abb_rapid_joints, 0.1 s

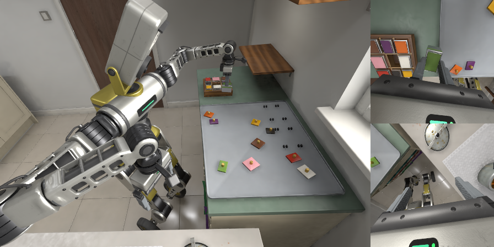R joints 130 65 -106 126 -64 97 -120, 320 -244 244, 0 0 -100, 0 -100 0, 110. L joints 109 110 -95 106 88 -103 11, 252 547 149, 1 -1 -100, 25 -97 1, 32. Torso joints 415. Base. Camera 563 -431 753, -41 62 -67, 87 48 -8
T_ROB_R: MoveAbsJ [130.5,64.7,-106.0,125.9,-64.2,97.1,-119.6], vmax, fine, tool0;
T_ROB_R: g_MoveTo 110.0;
T_ROB_L: MoveAbsJ [109.0,109.9,-95.3,106.0,87.7,-103.4,10.5], vmax, fine, tool0;
T_ROB_L: g_MoveTo 31.9;
Set_torso [414.5];
Set_base [0.0,0.0,0.0];

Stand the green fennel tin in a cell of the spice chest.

T_ROB_R: MoveAbsJ [130.6,64.6,-105.9,125.7,-63.9,97.3,-119.6], vmax, fine, tool0;
T_ROB_L: MoveAbsJ [99.4,115.9,-87.1,99.9,87.9,-102.0,3.3], vmax, fine, tool0;
T_ROB_L: g_MoveTo 26.0;
Set_torso [411.7];
